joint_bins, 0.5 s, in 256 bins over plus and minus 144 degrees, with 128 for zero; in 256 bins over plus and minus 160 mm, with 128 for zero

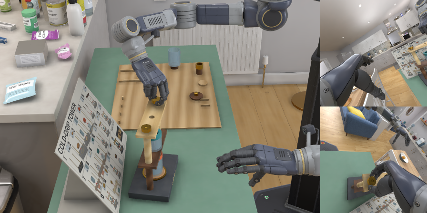R joints 66 87 -77 55 115 -96 -82, 493 -432 273, -1 -4 -100, 26 96 -4, 21, tips 13 28 124, 24 65 125, 6 64 124, -10 40 62, -21 40 56. L joints 5 63 -36 39 107 -47 -67, 712 -67 289, 26 -68 -69, -43 56 -71, 96, tips 15 12 123, 21 -106 124, 4 -106 125, -13 -107 122, -28 -104 102. Torso joints 621. Base. Camera 1501 204 1013, -72 -44 -54, -50 86 -3

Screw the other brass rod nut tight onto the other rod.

142 130 122 153 114 155 182 17 128 126 129 128 128 129 128 128 128 128 128 126 127 129 126 128 128 128 128 128 128 128 255 128 128 128 128 128 128 128 128 128 128 128 128 128 128 128 129 128 128 128
